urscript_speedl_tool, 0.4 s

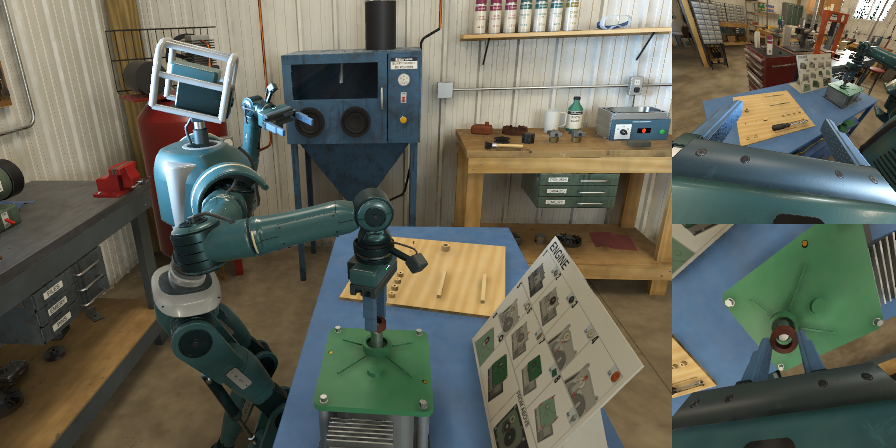R 53 494 777, 1 100 0, -42 1 -91, 36. L -137 291 1576, 72 24 -65, -69 12 -72, 110. Base. Camera 682, -1 37 93, 100 4 0

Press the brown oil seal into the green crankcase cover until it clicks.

speedl(in_tool([0.001, -0.001, 0.005, -0.01, -0.01, 0.00]), a=5) # right
rq_move(255) # right
speedl(in_tool([0.000, 0.000, 0.000, 0.00, 0.00, 0.00]), a=5) # left
rq_move(0) # left
set_base([0.000, 0.000, 0.000])
